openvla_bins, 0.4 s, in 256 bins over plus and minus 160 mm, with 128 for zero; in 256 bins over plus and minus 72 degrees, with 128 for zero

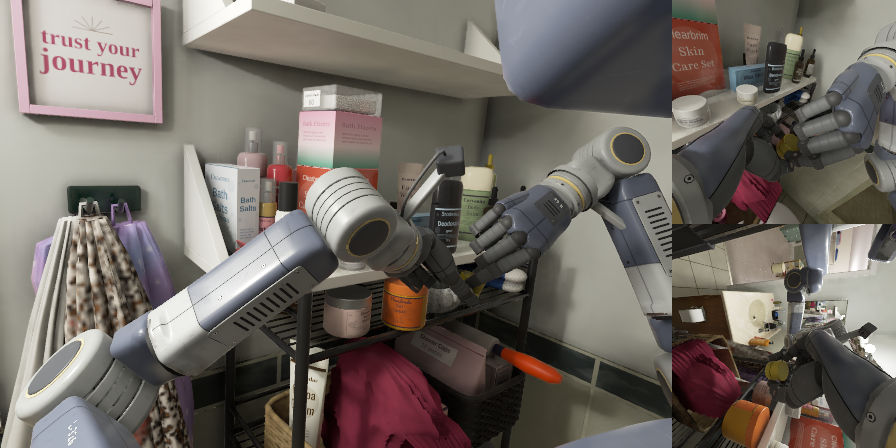R 181 68 527, -65 62 43, -47 11 -87, 24, tips 15 19 124, 14 74 125, 7 43 74, -10 40 65, -21 39 59. L 168 84 531, 71 66 23, 3 30 -95, 15, tips 13 -25 124, 15 -67 125, 6 -45 62, -10 -43 56, -22 -42 50. Camera 1681, 6 -98 -19

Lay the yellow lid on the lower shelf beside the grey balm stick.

129 127 128 128 130 128 78 128 129 128 128 130 128 128 128 128 128 128 129 128 128 128 128 128 128 128 128 128 1 128 128 128 128 128 128 128 128 128 128 128 128 128 128 128
